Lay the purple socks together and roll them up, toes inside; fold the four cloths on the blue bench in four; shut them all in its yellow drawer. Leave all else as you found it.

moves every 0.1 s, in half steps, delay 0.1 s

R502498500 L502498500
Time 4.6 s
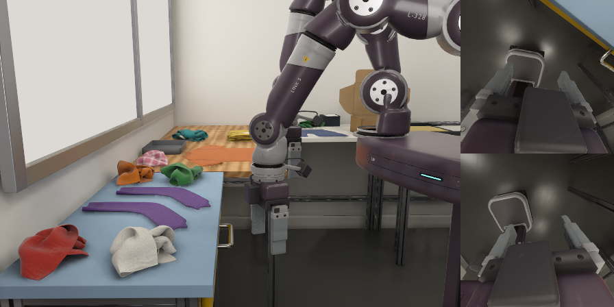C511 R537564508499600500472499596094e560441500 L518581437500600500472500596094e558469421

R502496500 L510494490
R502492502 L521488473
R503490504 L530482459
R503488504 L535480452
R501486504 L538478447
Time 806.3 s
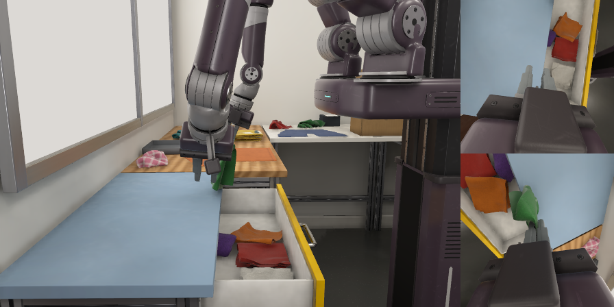C511 R495552533465594499407466512006e531430537 L487549444493578562599511498022e516440420

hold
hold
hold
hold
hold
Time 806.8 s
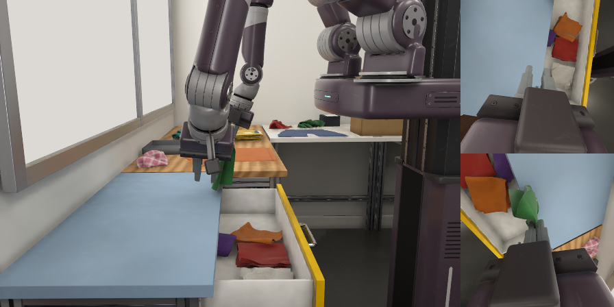C511 R495552533465594499407465512006e531430537 L487549445493578562599511498022e516440420

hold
R508498508498506498500
R514500516494516494500
R520500522492522492500
R524502524490526492500
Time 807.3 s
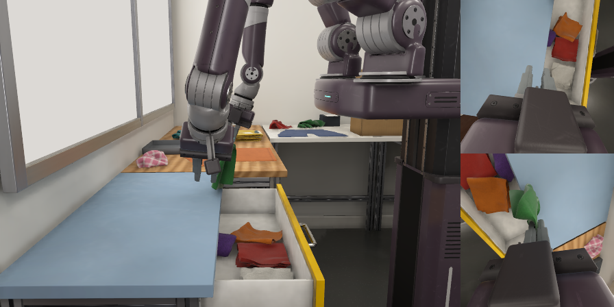C511 R497552535468595499407469521006e532429539 L487549444493578562599511498022e516440420

R526502526488530492500
R527500528488532490500
R527502528490530490500
R524504526492530492500
R522508524494530492500
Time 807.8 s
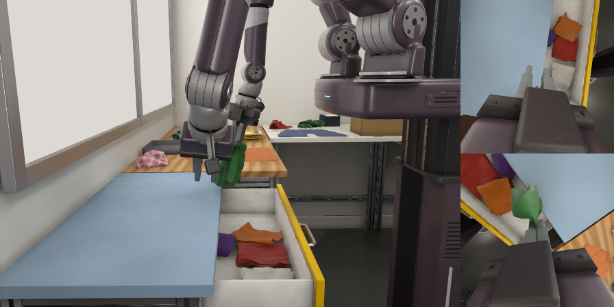C511 R503552542474597497415479548006e532429545 L487549445493578562599511498022e516440420

R522510524496530490500
R520510524496532490500
R520510524498532490500
R520510524498532490500
R520510524498532490500
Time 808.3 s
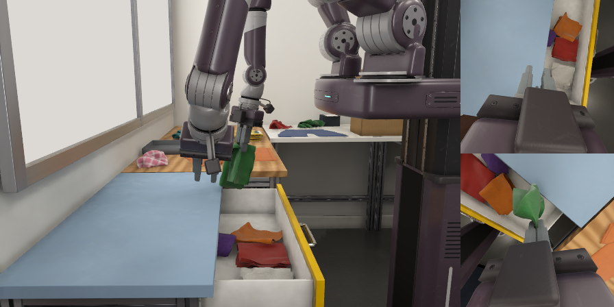C511 R509556549482598499432489572006e530431549 L487549445493578562599511498022e516440420

R520512524498532492500
R518512522498530492500
R518510522496530490500
R518510524496532490500
R520514524498532492500
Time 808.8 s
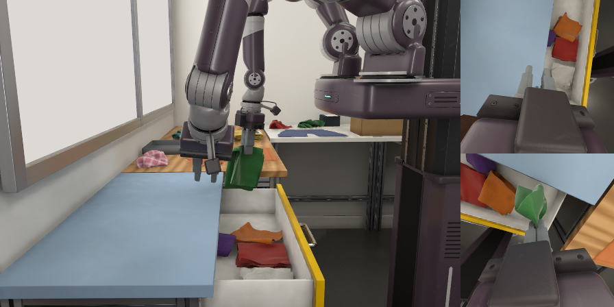C511 R514559555491600499455497589006e526433555 L487549445492578562599511498022e516440420

R520516522498530492500
R516520520498532492500
R514526520500534494500
R512532520500532496500
R512534518500530498500
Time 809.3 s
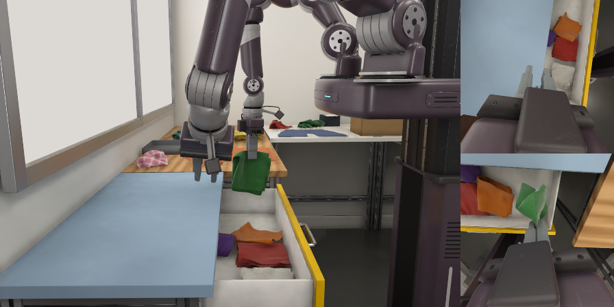C511 R518566560498600499485500599006e523440561 L487549445493578562599511498022e516440420

R508530514502524500500
R508520510502518500500
R506510504
hold
hold
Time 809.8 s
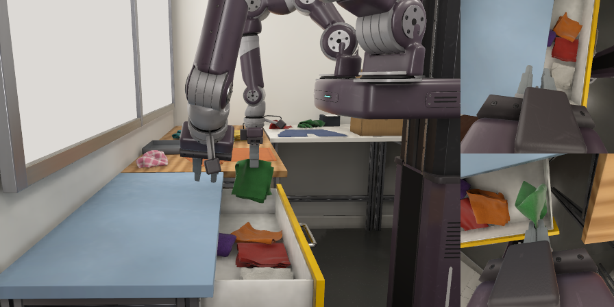C511 R520572563499600500501500600006e522445563 L487549445493578562599511498022e516440420

hold
hold
hold
hold
hold
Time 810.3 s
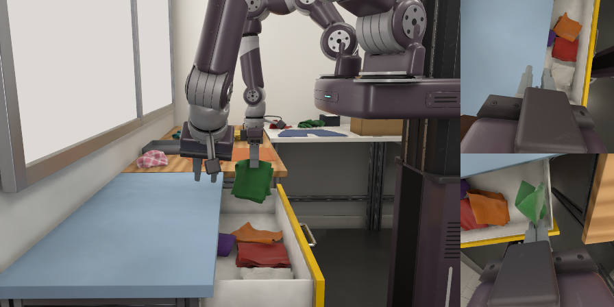C511 R520572563499600500501500600006e522445563 L487549445493578562599511498022e516440420

hold
hold
hold
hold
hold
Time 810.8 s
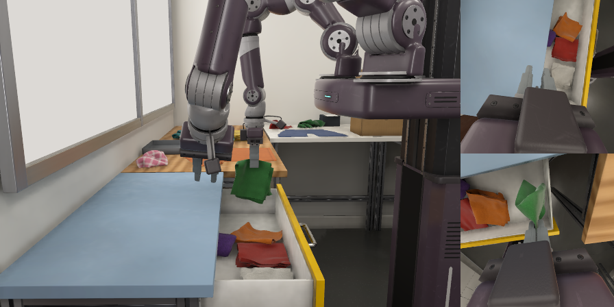C511 R519572563499600500501500600006e522445563 L487549445493578562599511498022e516440420

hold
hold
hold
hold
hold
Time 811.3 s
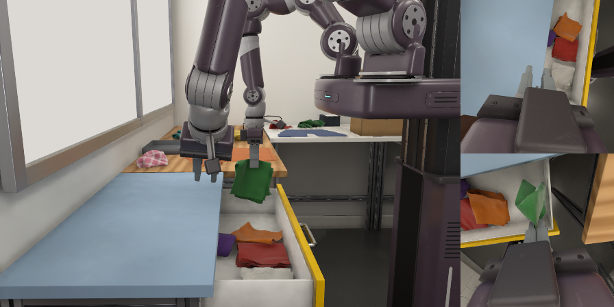C511 R520572563499600500501500600006e522445563 L487549445493578562599511498022e516440420

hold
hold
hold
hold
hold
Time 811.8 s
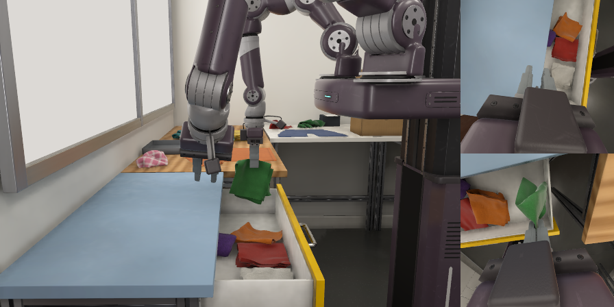C511 R520572563499600500501500600006e522445563 L487549445493578562599511498022e516440420

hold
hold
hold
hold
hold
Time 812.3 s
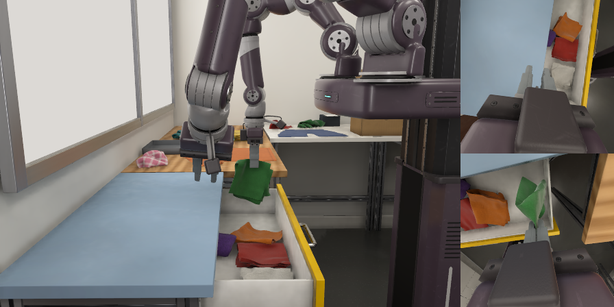C511 R520572563499600500501500600006e522445563 L487549445493578562599511498022e516440420

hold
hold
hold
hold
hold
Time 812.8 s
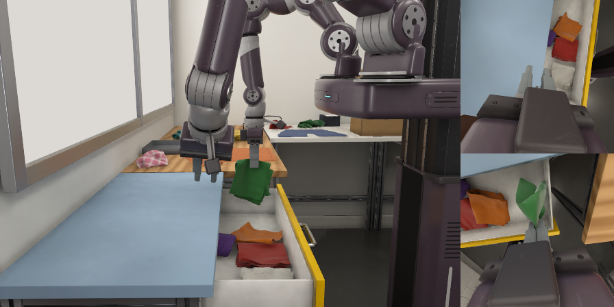C511 R520572563499600500501500600006e522445563 L487549445493578562599511498022e516440420

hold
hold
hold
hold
R500498500498500502500
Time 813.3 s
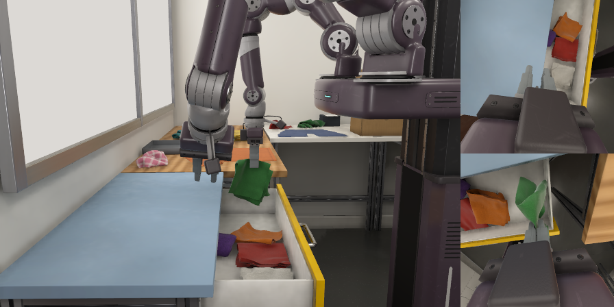C511 R520572563499600501501499600006e522445563 L487549445493578562599511498022e516440420

hold
hold
hold
hold
hold
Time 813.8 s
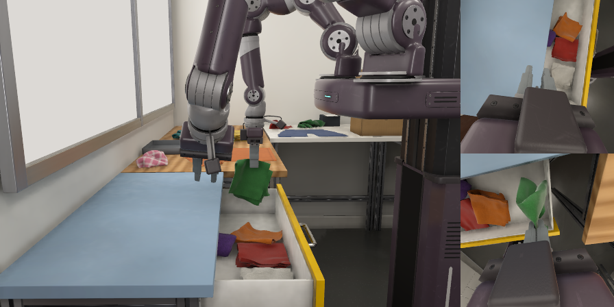C511 R519572563498600499501501600006e522445563 L487549445493578562599511498022e516440420

hold
hold
hold
hold
hold
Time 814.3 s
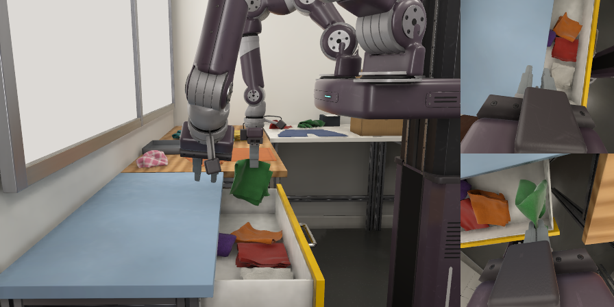C511 R519572563498600499501501600006e522445563 L487549445493578562599511498022e516440420

hold
hold
hold
hold
hold
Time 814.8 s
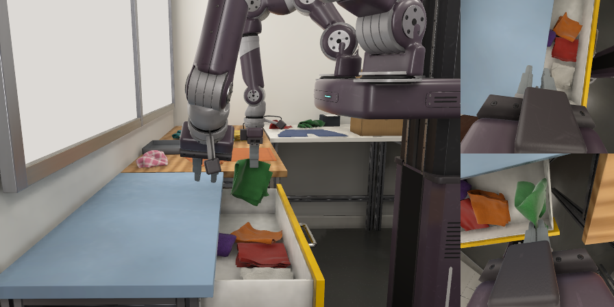C511 R519572563498600499501501600006e522445563 L487549445493578562599511498022e516440420

R502498500500500500500
hold
hold
hold
hold
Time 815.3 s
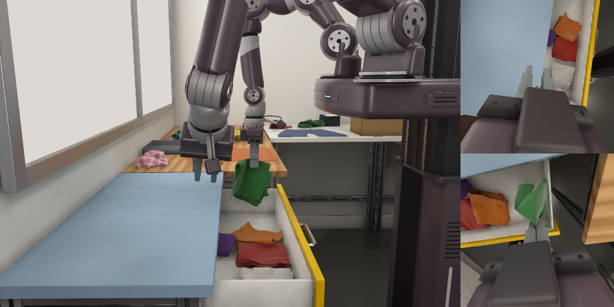C511 R519572563498600500501500600006e522445563 L487549445493578562599511498022e516440420

hold
hold
hold
hold
hold
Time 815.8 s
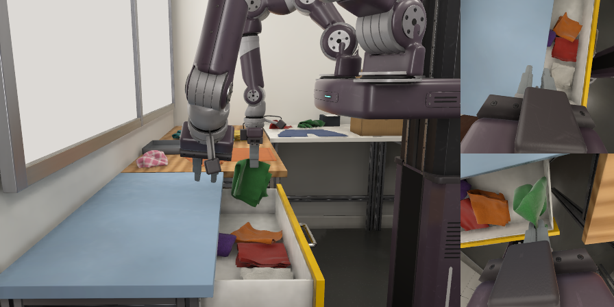C511 R519572563498600500501500600006e522445563 L487549445493578562599511498022e516440420

hold
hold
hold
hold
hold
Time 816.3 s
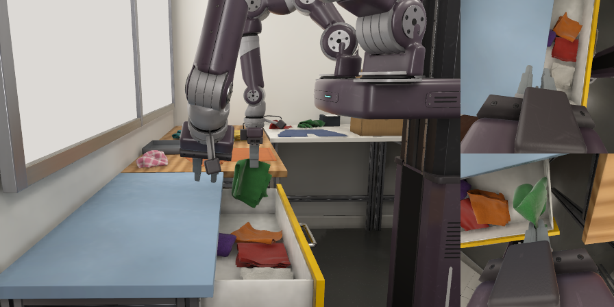C511 R519572563498600500501500600006e522445563 L487549445493578562599511498022e516440420

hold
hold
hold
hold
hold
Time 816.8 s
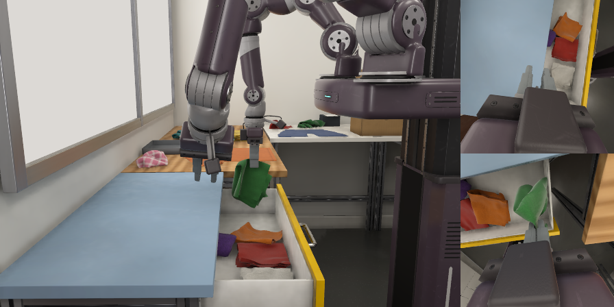C511 R519572563498600500501500600006e522445563 L487549445493578562599511498022e516440420

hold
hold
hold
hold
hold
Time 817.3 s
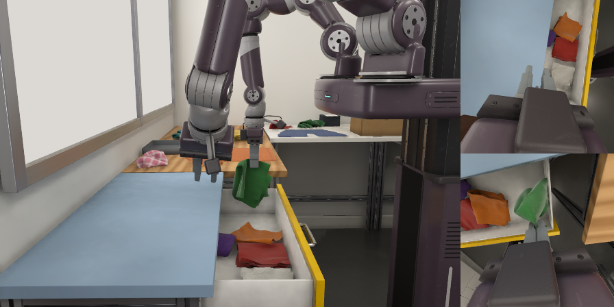C511 R519572563498600500501500600006e522445563 L487549445493578562599511498022e516440420

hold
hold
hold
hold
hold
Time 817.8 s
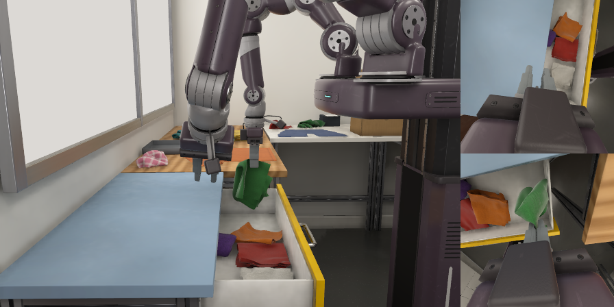C511 R519572563498600500501500600006e522445563 L487549445493578562599511498022e516440420

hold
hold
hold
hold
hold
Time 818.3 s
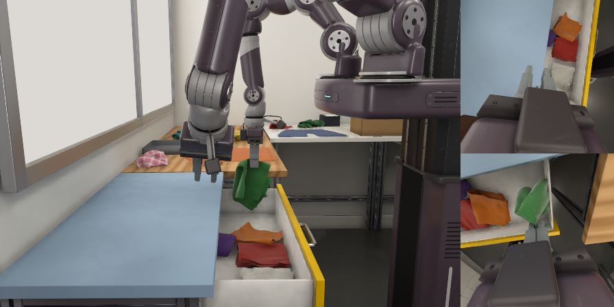C511 R519572563498600500501500600006e522445563 L487549445493578562599511498022e516440420

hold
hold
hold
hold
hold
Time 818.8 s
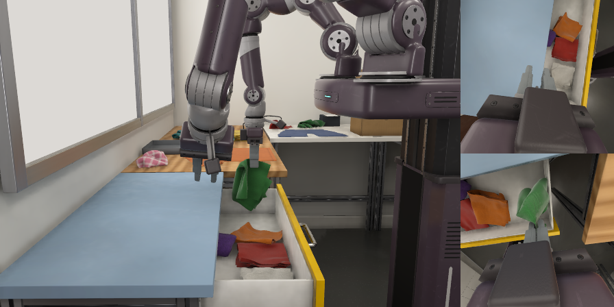C511 R519572563498600500501500600006e522445563 L487549445493578562599511498022e516440420

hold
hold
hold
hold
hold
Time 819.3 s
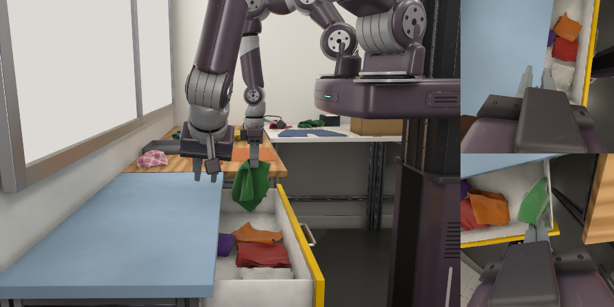C511 R519572563498600500501500600006e522445563 L487549445493578562599511498022e516440420

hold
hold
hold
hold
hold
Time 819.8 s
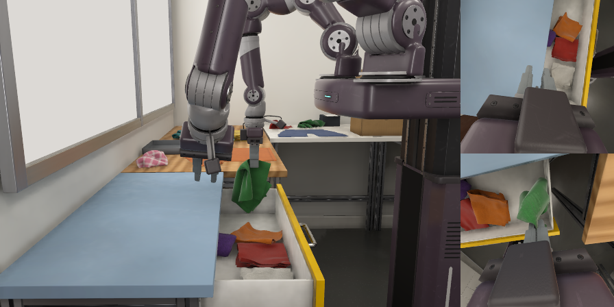C511 R519572563498600500501500600006e522445563 L487549445493578562599511498022e516440420

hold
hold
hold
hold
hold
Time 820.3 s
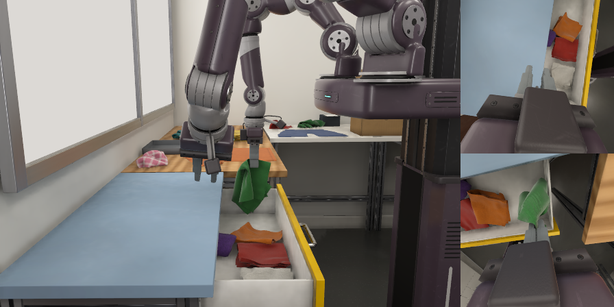C511 R519572563498600500501500600006e522445563 L487549445493578562599511498022e516440420

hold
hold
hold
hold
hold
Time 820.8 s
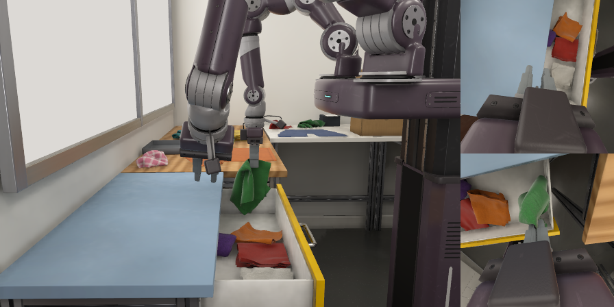C511 R519572563498600500501500600006e522445563 L487549445493578562599511498022e516440420

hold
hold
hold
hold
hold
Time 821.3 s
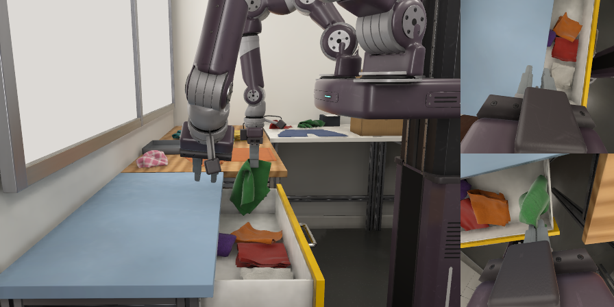C511 R519572563498600499501501600006e522445563 L487549445493578562599511498022e516440420

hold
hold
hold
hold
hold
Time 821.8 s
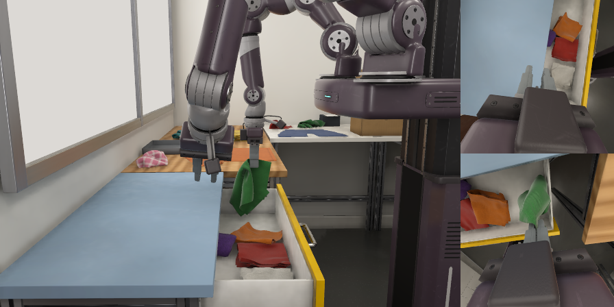C511 R519572563498600500501500600006e522445563 L487549445493578562599511498022e516440420

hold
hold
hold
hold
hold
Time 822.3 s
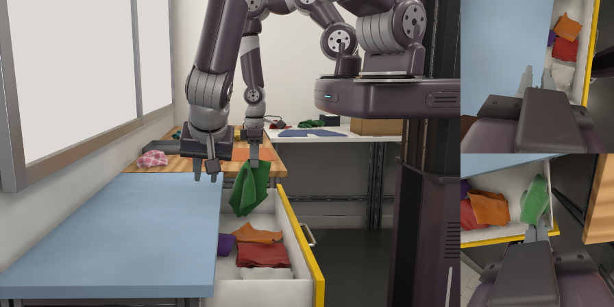C511 R519572563498600500501500600006e522445563 L487549445493578562599511498022e516440420

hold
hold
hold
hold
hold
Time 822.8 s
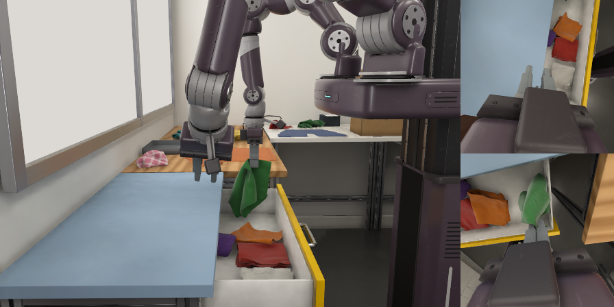C511 R519572563498600500501500600006e522445563 L487549445493578562599511498022e516440420

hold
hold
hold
R502498500500500500500
hold
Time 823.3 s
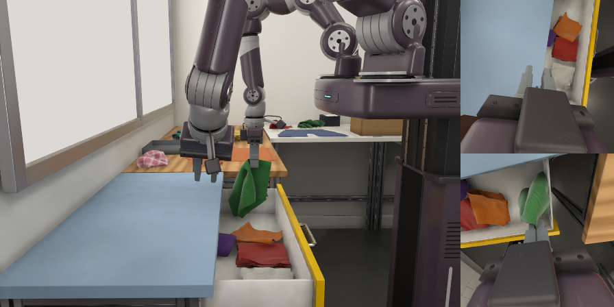C511 R519572563498600500501500600006e522445563 L487549445493578562599511498022e516440420

hold
hold
hold
hold
hold
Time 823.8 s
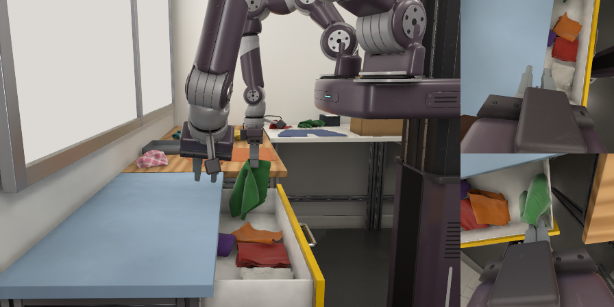C511 R519572563498600500501500600006e522445563 L487549445493578562599511498022e516440420

hold
hold
hold
hold
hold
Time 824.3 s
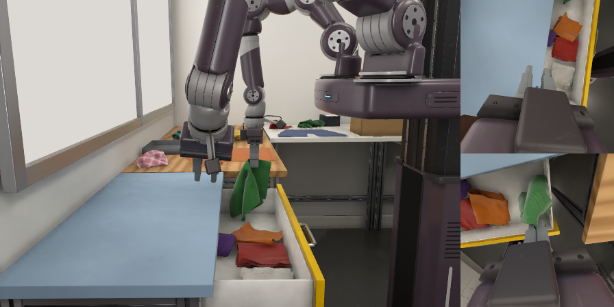C511 R519572563498600500501500600006e522445563 L487549445493578562599511498022e516440420

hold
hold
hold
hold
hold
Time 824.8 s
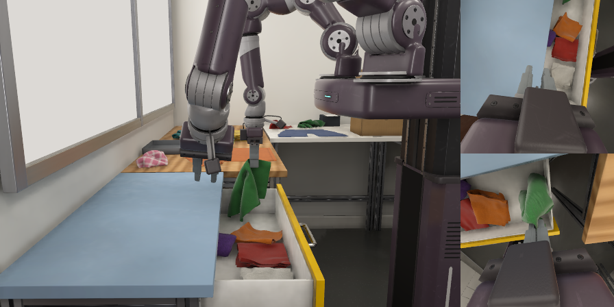C511 R519572563498600500501500600006e522445563 L487549445493578562599511498022e516440420

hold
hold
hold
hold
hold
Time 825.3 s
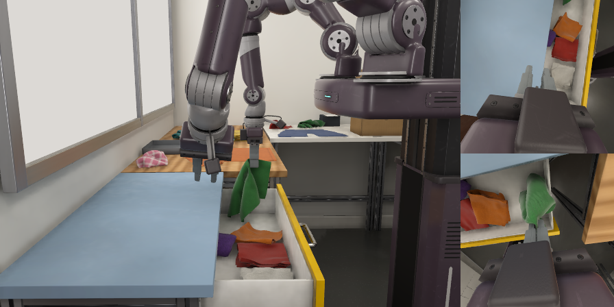C511 R519572563498600500501500600006e522445563 L487549445493578562599511498022e516440420

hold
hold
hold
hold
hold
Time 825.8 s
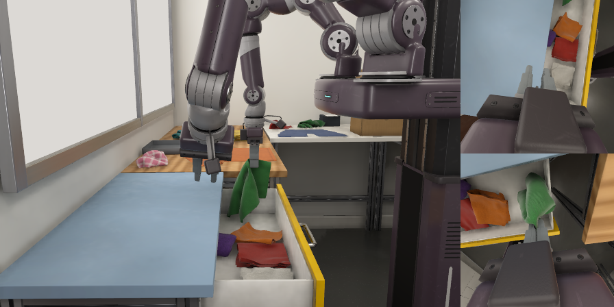C511 R519572563498600500501500600006e522445563 L487549445493578562599511498022e516440420

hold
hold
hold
R494478496500492498500 L502496502500500500522
R486452490500482496500 L500492504
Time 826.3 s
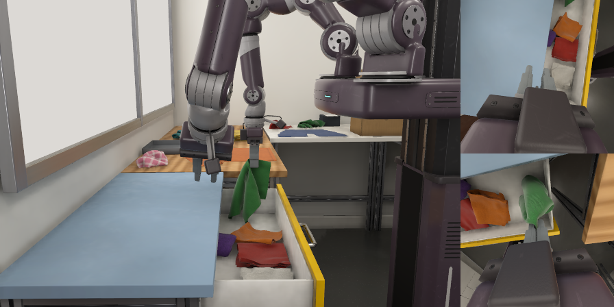C511 R519571563499600500501500600006e523443562 L487549445493578562599511498022e516440420

R480432484500476496500 L500488506502500500500
R478422482500470494500 L500484506
R474416478502468494500 L498484506502500502500
R470416477502466494500 L498484508504500502500
R468426475500466498500 L498484508
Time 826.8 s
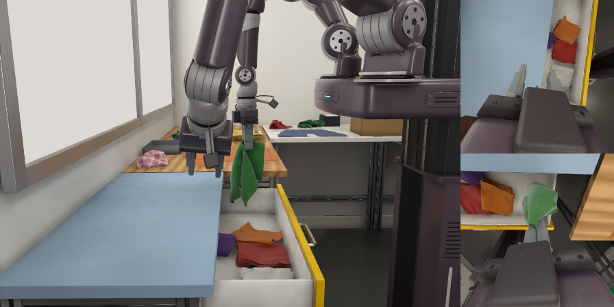C511 R513551558503600502475499597006e530425553 L486546446492577563599511498044e517438421

R469438473498466502500 L498484508502500500500
R465446471496466506500 L498484508502502500500
R463450471498466506500 L498484508502502502500
R463452469498466508500 L498484508504500502500
R463452469498468508500 L498484508
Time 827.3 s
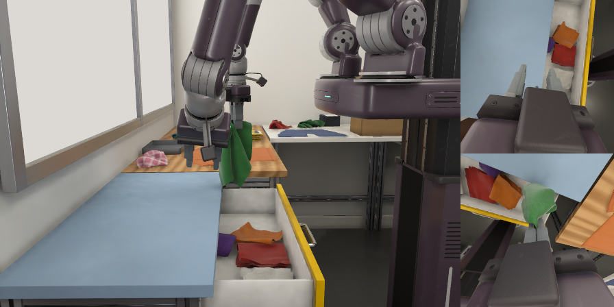C511 R504537551500600502449498586006e535417548 L485542448492576564599512498044e517436422

R463452469498468508500 L498484508
R463452469498468508500 L498484508502500500500
R463454471498466508500 L498484508504500500500
R463454469498466508500 L498484508
R467456463494468506500 L498486508502502502500
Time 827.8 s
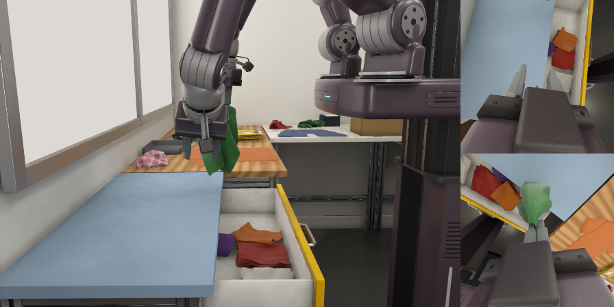C511 R493522541491600501423493563006e542410543 L484538450492574567599512499044e518434424

R469458465498466508500 L498484508504502502500
R475464462500466508500 L498484508
R479468462502468508500 L500484508
R481472460504468510500 L500484508502500500500
R481472458504468510500 L498484508504500502500
